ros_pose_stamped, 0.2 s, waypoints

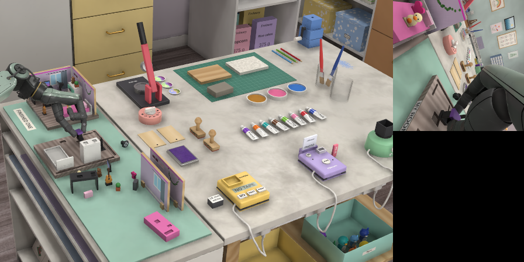R 513 268 830, 26 -53 -81, 96 21 18, 4, tips 19 39 149, 21 72 150, 8 53 80, -13 50 71. Camera 252 -1519 1951, 30 79 -53, 95 -32 5
pose: {position: {x: 0.5128, y: 0.2682, z: 0.8299}, orientation: {x: 0.618, y: 0.723, z: -0.121, w: 0.284}}
gripper: {position: 0.0040}
thumb: {thumb_x: 0.0194, thumb_y: 0.0395, thumb_z: 0.1485}
index: {index_x: 0.0211, index_y: 0.0721, index_z: 0.1502}
middle: {middle_x: 0.0083, middle_y: 0.0530, middle_z: 0.0797}
ring: {ring_x: -0.0135, ring_y: 0.0499, ring_z: 0.0713}

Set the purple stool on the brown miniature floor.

pose: {position: {x: 0.5122, y: 0.2678, z: 0.8256}, orientation: {x: 0.618, y: 0.724, z: -0.123, w: 0.281}}
gripper: {position: 0.0000}
thumb: {thumb_x: 0.0202, thumb_y: 0.0459, thumb_z: 0.1468}
index: {index_x: 0.0221, index_y: 0.0655, index_z: 0.1484}
middle: {middle_x: 0.0083, middle_y: 0.0530, middle_z: 0.0795}
ring: {ring_x: -0.0135, ring_y: 0.0500, ring_z: 0.0712}
